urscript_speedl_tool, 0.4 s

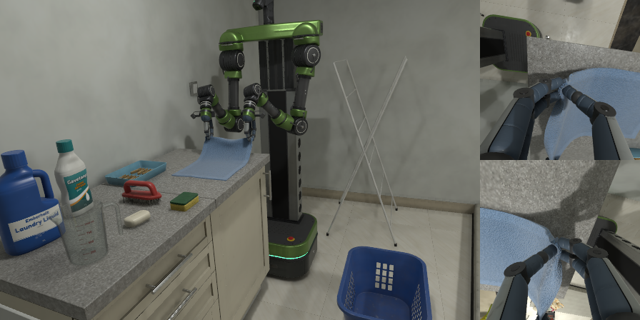R -191 398 1741, 4 100 1, 11 -2 99, 0, tips 0 -13 146, 12 5 147, -12 4 148. L 25 398 1648, -1 100 -2, -38 -2 -92, 0, tips 0 12 145, 12 -4 147, -12 -5 147. Camera 1372, -2 30 95, 100 7 0

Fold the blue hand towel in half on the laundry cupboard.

speedl(in_tool([-0.011, 0.045, -0.006, -0.01, -0.01, -0.01]), a=5) # right
rq_move(254) # right
set_thumb([0.000, 0.000, 0.003]) # right
set_index([0.000, 0.000, 0.000]) # right
set_middle([0.000, 0.000, 0.000]) # right
speedl(in_tool([0.000, -0.045, -0.009, 0.00, 0.00, 0.00]), a=5) # left
rq_move(254) # left
set_thumb([0.000, 0.000, 0.000]) # left
set_index([0.000, 0.000, 0.000]) # left
set_middle([0.000, 0.000, 0.000]) # left
